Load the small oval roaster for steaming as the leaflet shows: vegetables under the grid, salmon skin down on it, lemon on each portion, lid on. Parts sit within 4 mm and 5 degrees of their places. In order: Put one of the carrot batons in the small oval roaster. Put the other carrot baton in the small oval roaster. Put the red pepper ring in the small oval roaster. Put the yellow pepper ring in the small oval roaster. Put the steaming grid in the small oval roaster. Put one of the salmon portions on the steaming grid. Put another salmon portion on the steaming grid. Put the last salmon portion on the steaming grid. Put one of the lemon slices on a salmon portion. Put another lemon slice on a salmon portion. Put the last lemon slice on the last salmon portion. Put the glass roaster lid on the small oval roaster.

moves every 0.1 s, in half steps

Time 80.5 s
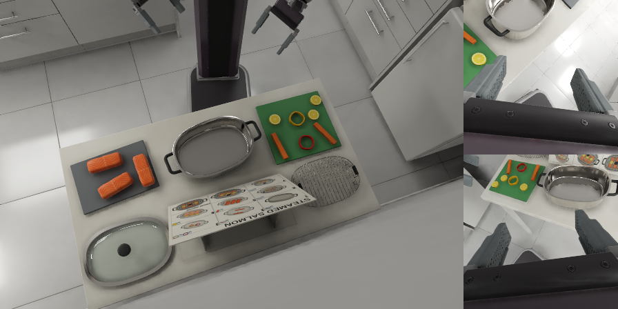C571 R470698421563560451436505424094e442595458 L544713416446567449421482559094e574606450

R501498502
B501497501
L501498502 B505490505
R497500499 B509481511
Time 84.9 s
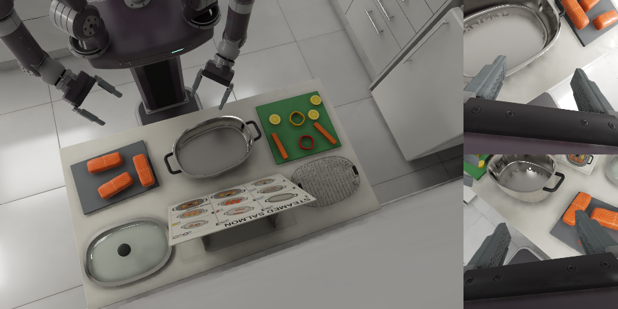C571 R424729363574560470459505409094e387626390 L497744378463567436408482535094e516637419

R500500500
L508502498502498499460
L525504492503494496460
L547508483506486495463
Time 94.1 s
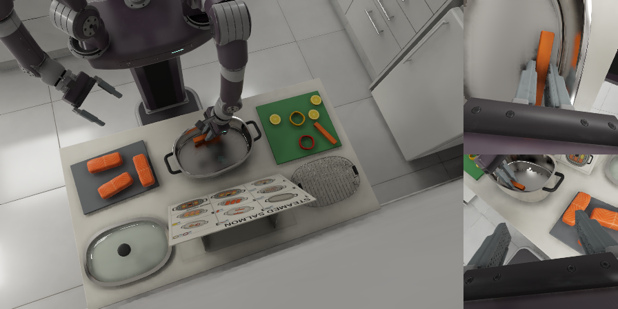C571 R424729362574560470459505409094e387627390 L497774358467593485457500590017e512653382

L501524502
L501516502
L501508502
L501502502500500500510
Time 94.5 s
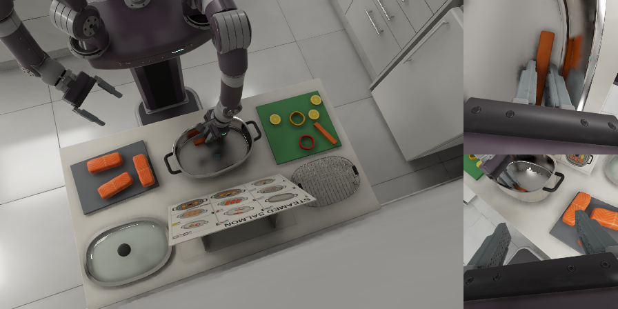C571 R424729362574560470459505409094e387627390 L497778358467593484457500590017e512657381

hold
hold
hold
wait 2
L501480502
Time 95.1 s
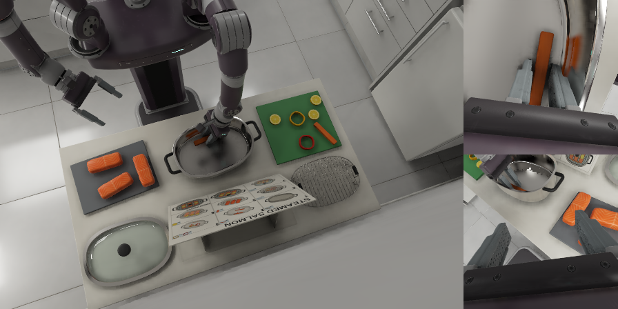C571 R424729362574560470460505409094e387627390 L497778358467593485457500590027e512657381

L501458502500496500500
L505436502500484500500
L514424502500474500500
L532428502500466500500
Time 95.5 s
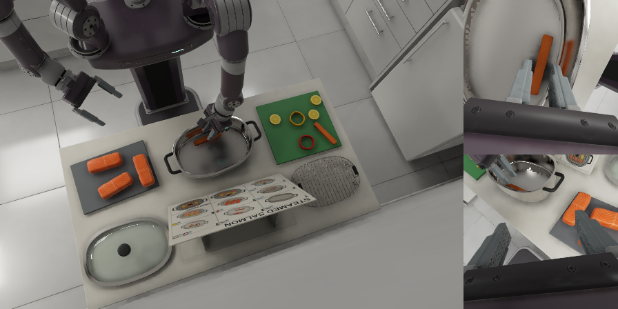C571 R424729362574560470460505409094e387627390 L498765358469593481447500585027e511645387

L549440504500464500500
L566456507500464500500
L578470508500462500515
L581484509502462499500
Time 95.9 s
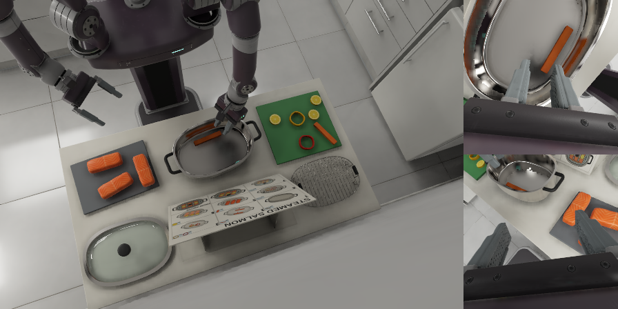C571 R424729362574560470460505409094e387627390 L512755359476593473426500567042e517636396

L582492508502462499500
L583498510500464500500
L585500509499464498500
L585502509501462497500
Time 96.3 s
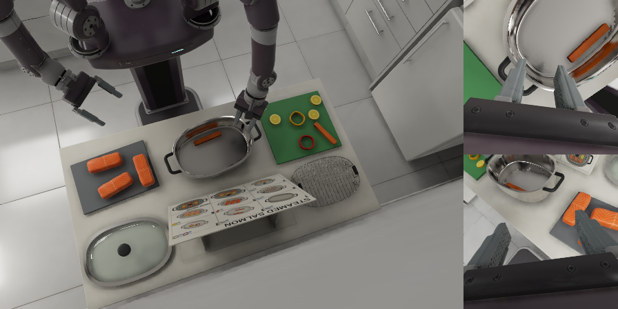C571 R424729362574560470460505409094e387627390 L531754360484593467410500543042e526637401

L586504511502462499500
L586506511500462500500
L585508509499462498500
L583510510501462497500
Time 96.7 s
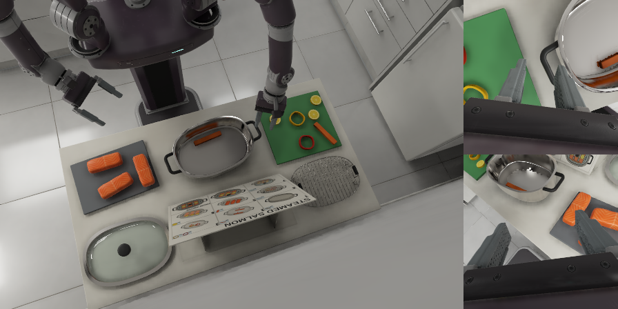C571 R425729362574560470460505409094e387627390 L550756362494593464401499516042e534639404

L583510510501462497500
L586512511501462497500
L586514511501464497500
L583516510499464498500
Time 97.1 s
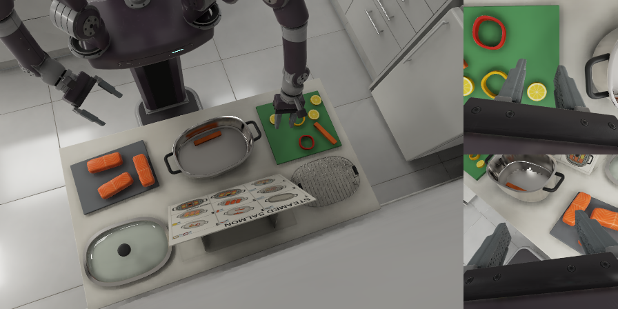C571 R425729362574560470460505409094e387627390 L569759364504594465401500487042e542644406

L583516510499462498500
L583518510501462497500
L583518510501462497500
L581520511499462498500
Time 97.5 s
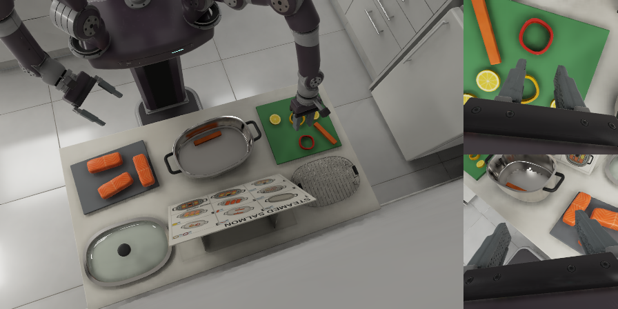C571 R425729362574560470460505409094e387627390 L587763366514594468408500460042e549651407

L582522512499462498500
L580522511501464497500
L574520510501466497500
L555516508499474498500
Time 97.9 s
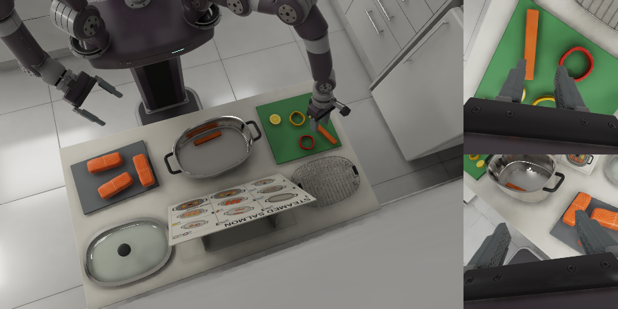C571 R425729362574560470460505409094e387627390 L605769368522594473423500436042e555661408

L537512506499484498500
L518506504501492497500
hold
hold
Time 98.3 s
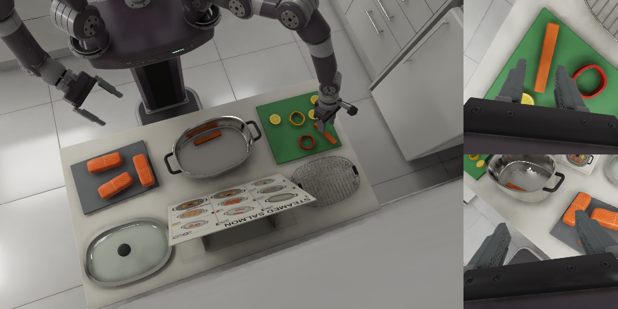C571 R425729362574560470459505409094e387627390 L610770369524594475428500431042e557665408

hold
hold
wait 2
L497498499
hold
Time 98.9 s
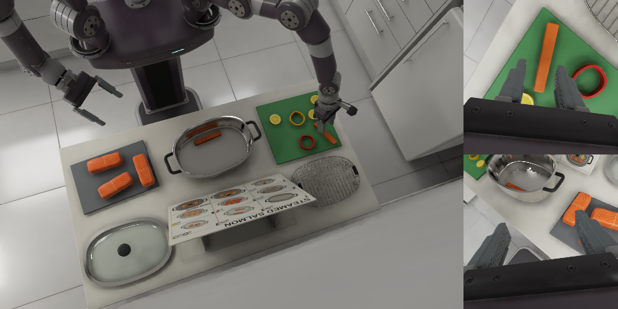C571 R425729362574560470460505409094e387627390 L610770369525594475428500431042e557665408

hold
hold
L503502492
L507508483498504501500
L508518480
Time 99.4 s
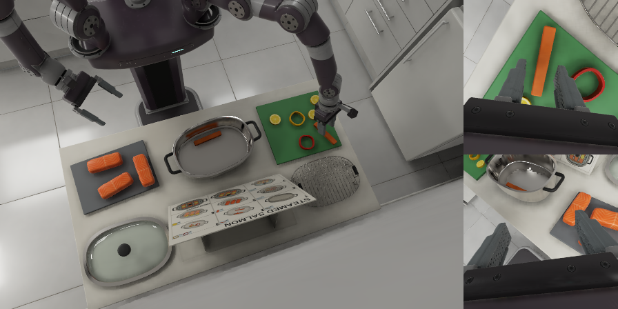C571 R425729362574560470459505409094e387627390 L611772366524594474427500432042e557667407

L506524486500504500500
L504522494
L500514500
L498508501
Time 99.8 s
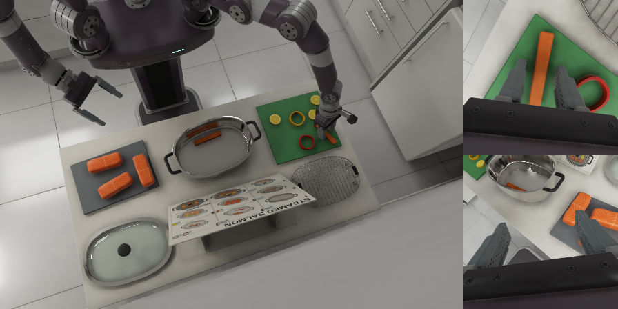C571 R425729362574560470460505409094e387627390 L612777364523594474426500433042e558673406

hold
hold
L498498501499500498472
hold
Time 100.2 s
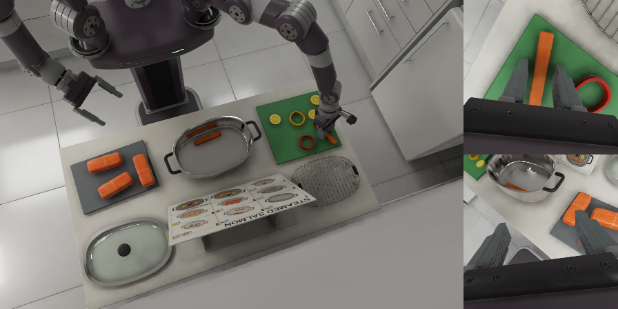C571 R425729362574560470459505409094e387627390 L612777364524593474426500433022e558673406

hold
L499498503500500500500
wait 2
L498480501
L498458501500504500500
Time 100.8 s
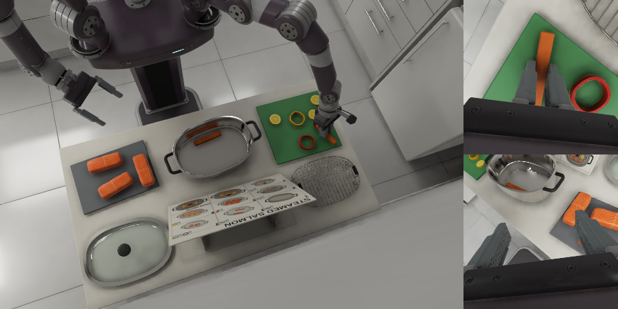C571 R425729362574560470460505409094e387627390 L612777364524594474426500433017e558672406

L493436499500514500500
L485424496500526500500
L471426492500534500500
L455438487500536500500
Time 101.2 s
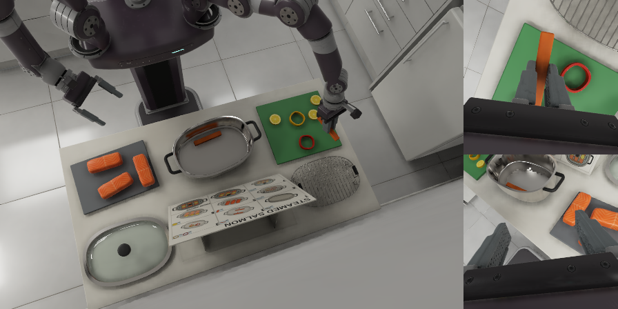C571 R425729362574560470460505409094e387627390 L608761363519593470415500447017e555660409

L440454479501536502500
L430468477501536502500
L423478476499538503500
L421486477499538503500
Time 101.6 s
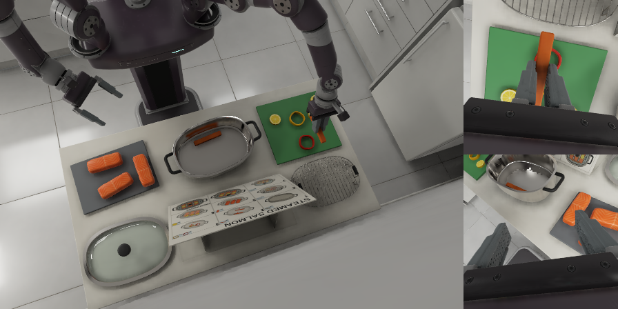C571 R425729362574560470460505409094e387627390 L594754358510593466404500472017e549651408

L420494475500538500500
L420498475500538500500
L420500475499536503500
L423502476499536503500
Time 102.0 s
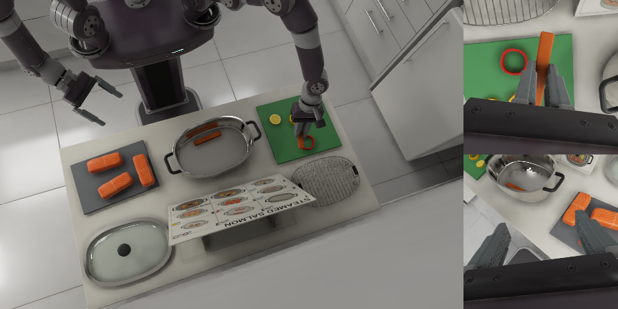C571 R425729362574560470460505409094e387627390 L577753353500593464400500500017e543647404

L421500477500538500500
L421500477500538500500
L421500477499536503500
L422502479499536503500
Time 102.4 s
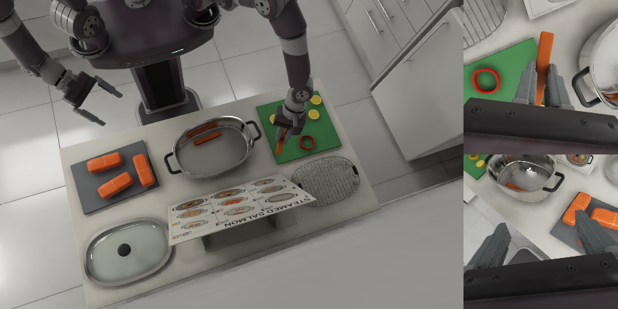C571 R425729362574560470459505409094e387627390 L560754347490594466404500528017e537646399

L424502478500536500500
L424500478500536500500
L422500479499536503500
L422500479499536503500
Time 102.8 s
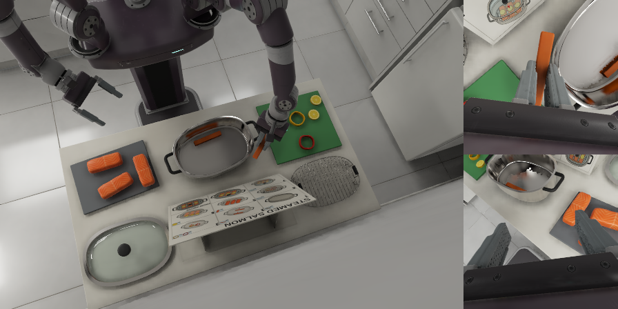C571 R425729362574560470459505409094e387627390 L545755343483594469414501551017e530646394

L425500480500536500500
L425500480500538500500
L425500480499538503500
L427500479499536503500
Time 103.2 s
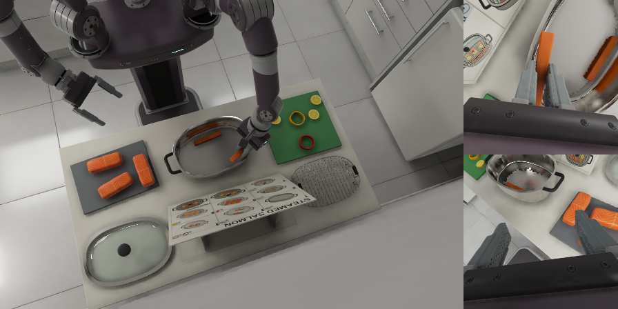C571 R424729362574560470459505409094e387627390 L525755337474594477434500575017e523647389

L429502480500534500500
L432500480500532500500
L445500485498526501500
L464500491499516503500
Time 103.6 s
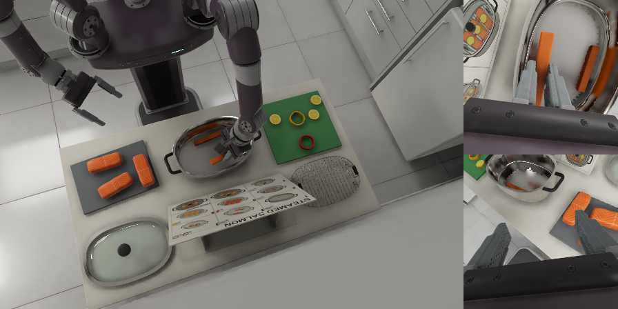C571 R424729362574560470459505409094e387627390 L511756333469594484454500589017e515649384

L483498497
hold
hold
hold
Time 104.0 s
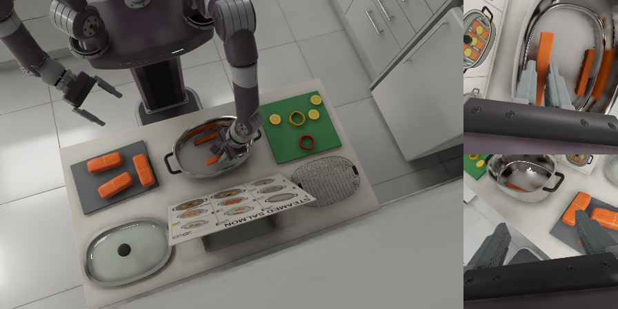C571 R424729362574560470460505409094e387627390 L509756332468593485457500590017e514649383

hold
hold
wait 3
L502516504500502500500
L500536504
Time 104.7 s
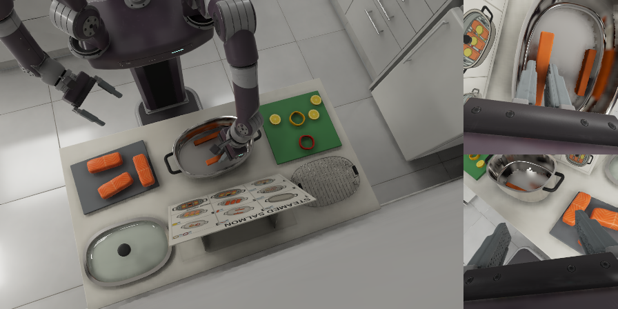C571 R424729362574560470460505409094e387627390 L509758333468593485457500590017e514650383

L499556503
L499570503
L500566504
L502552504
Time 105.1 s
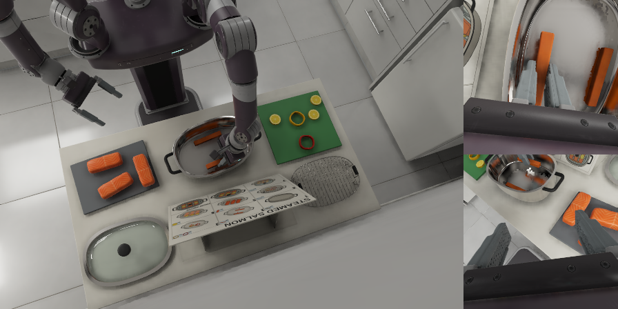C571 R424729362574560470459505409094e387627390 L509772333467593485457499590017e516661378

L501536502497500499500
L501522502
L499510503
L499504503500500500510
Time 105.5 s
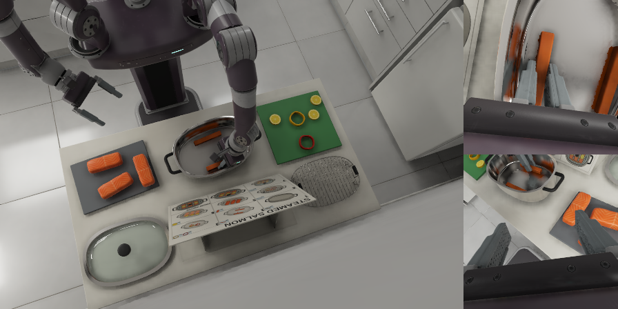C571 R424729362574560470459505409094e387627390 L509778333468593485457500590017e516665377

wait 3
L501498502
hold
hold
L501480502
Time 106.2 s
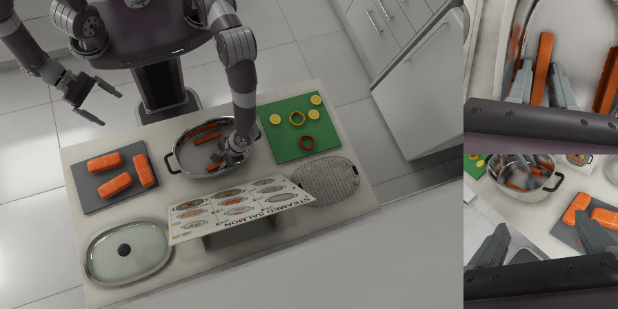C571 R424729362574560470460505409094e387627390 L509778333468593485457500590027e517666377

L501456502499498498500
L508428503500488500500
L519412506500476500500
L547418514500470500500
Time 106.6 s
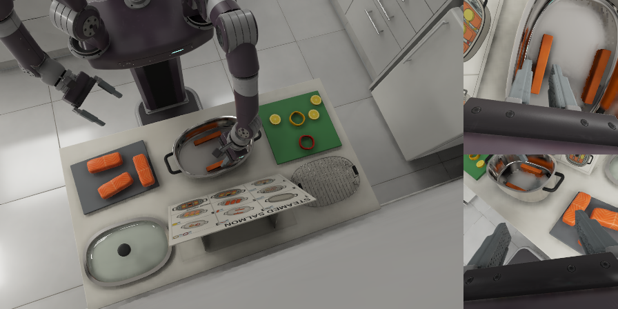C571 R424729362574560470460505409094e387627390 L510766333469593482452501587027e516654382

L576434522501466502500
L595460528501464502500
L604482533501464502540
L606498532500464500540
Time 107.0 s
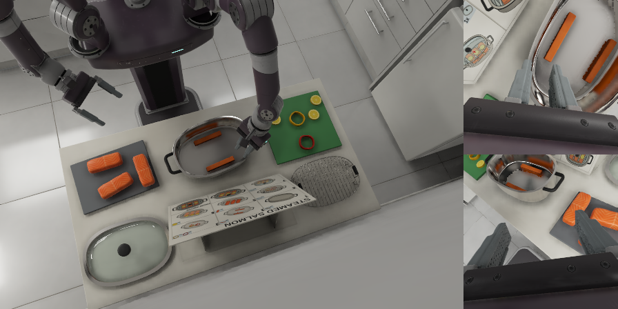C571 R425729362574560470460505409094e387627390 L530754338474593474428500570042e525646391

L608506533500464500538
L607512534500464500500
L607518534500464500500
L607524534499464498500
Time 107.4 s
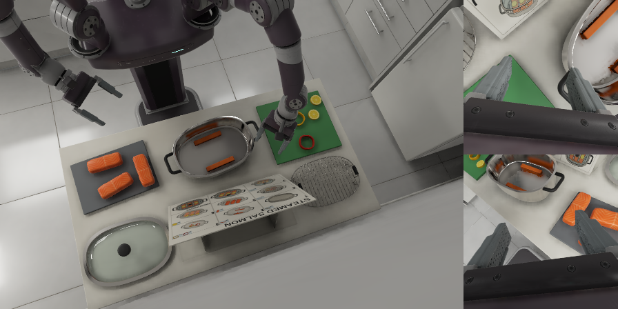C571 R425729362574560470460505409094e387627390 L554757345482593467412499548080e537649397

L606528532499464498500
L603532531499464498500
L600534530499466498500
L593534529499468498500
